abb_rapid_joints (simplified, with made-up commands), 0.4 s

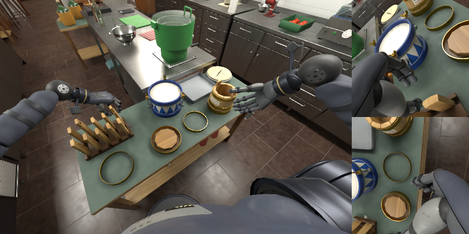R joints -24 71 39 130 -90 80 -48, 414 -320 1176, 40 80 -44, 15 -54 -83, 96, tips 15 -12 123, 21 106 124, 4 106 125, -13 107 122, -28 104 102. L joints 65 46 -70 81 101 -57 -46, 594 182 1025, 3 -6 -100, -35 93 -7, 27, tips 15 -26 124, 24 -68 125, 6 -68 125, -10 -40 66, -21 -39 59. Torso joints 826. Base. Head -14 53. Camera 122 -18 1529, 58 -15 -80, -24 -97 0
T_ROB_R: MoveAbsJ [-24.2,71.3,39.1,130.4,-90.3,80.4,-48.0], v10, fine, tool0;
T_ROB_R: g_MoveTo 96.0;
T_ROB_R: Set_thumb [15.0,-12.0,123.1];
T_ROB_R: Set_index [21.1,105.7,124.2];
T_ROB_R: Set_middle [4.0,106.4,125.3];
T_ROB_R: Set_ring [-12.5,106.7,121.6];
T_ROB_R: Set_little [-28.2,104.4,102.2];
T_ROB_L: MoveAbsJ [64.7,45.5,-70.1,80.7,100.7,-57.0,-46.1], v10, fine, tool0;
T_ROB_L: g_MoveTo 27.3;
T_ROB_L: Set_thumb [15.0,-25.8,124.4];
T_ROB_L: Set_index [23.8,-68.2,125.2];
T_ROB_L: Set_middle [5.8,-68.0,125.4];
T_ROB_L: Set_ring [-10.0,-39.9,65.7];
T_ROB_L: Set_little [-21.0,-38.7,59.4];
Set_torso [825.6];
Set_base [0.0,0.0,0.0];
Set_head [-14.0,53.1];

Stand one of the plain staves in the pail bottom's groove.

T_ROB_R: MoveAbsJ [-24.2,71.4,39.1,130.3,-90.2,80.3,-47.9], v10, fine, tool0;
T_ROB_R: Set_index [21.1,105.6,124.3];
T_ROB_R: Set_middle [3.9,106.3,125.3];
T_ROB_R: Set_ring [-12.6,106.7,121.6];
T_ROB_R: Set_little [-28.2,104.3,102.2];
T_ROB_L: MoveAbsJ [64.1,45.2,-70.0,79.7,100.7,-56.7,-46.9], v10, fine, tool0;
T_ROB_L: g_MoveTo 27.4;
T_ROB_L: Set_thumb [15.1,-26.6,124.0];
T_ROB_L: Set_index [23.8,-68.0,125.3];
T_ROB_L: Set_ring [-10.1,-40.0,66.0];
T_ROB_L: Set_little [-20.7,-38.7,59.4];
